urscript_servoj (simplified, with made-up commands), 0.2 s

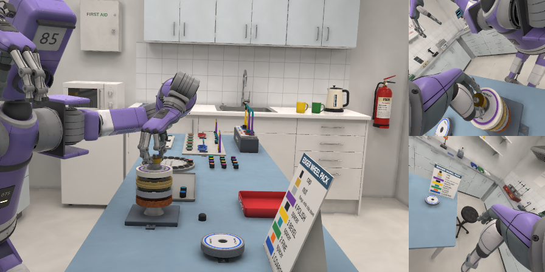R joints 38 132 44 114 -56 80 -132, 370 -198 364, 0 0 -100, 100 0 0, 96, tips 15 -12 123, 21 106 124, 4 106 125, -13 107 122. L joints 119 72 -61 114 130 -91 -48, 375 222 172, 0 0 -100, 15 99 0, 30, tips 14 -24 124, 25 -68 125, 4 -69 125, -10 -41 59. Torso joints 350. Base. Camera 1038 -720 427, -47 87 -17, 88 48 3
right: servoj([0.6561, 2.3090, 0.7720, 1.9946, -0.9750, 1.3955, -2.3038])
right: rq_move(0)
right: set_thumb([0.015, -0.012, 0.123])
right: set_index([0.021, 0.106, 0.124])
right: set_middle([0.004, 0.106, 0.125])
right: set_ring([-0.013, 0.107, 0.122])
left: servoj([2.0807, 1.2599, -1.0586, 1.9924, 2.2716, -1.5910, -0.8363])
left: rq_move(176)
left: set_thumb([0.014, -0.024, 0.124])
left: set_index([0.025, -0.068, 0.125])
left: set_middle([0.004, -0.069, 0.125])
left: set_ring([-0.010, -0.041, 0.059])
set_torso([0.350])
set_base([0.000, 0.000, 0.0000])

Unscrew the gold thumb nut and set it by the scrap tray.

left: servoj([2.0802, 1.3041, -1.0533, 2.0388, 2.2340, -1.5208, -0.7103])
left: rq_move(215)
left: set_thumb([0.020, -0.066, 0.106])
left: set_index([0.021, -0.047, 0.118])
left: set_middle([0.006, -0.047, 0.116])
left: set_ring([-0.010, -0.042, 0.056])
set_base([0.000, 0.000, 0.0003])
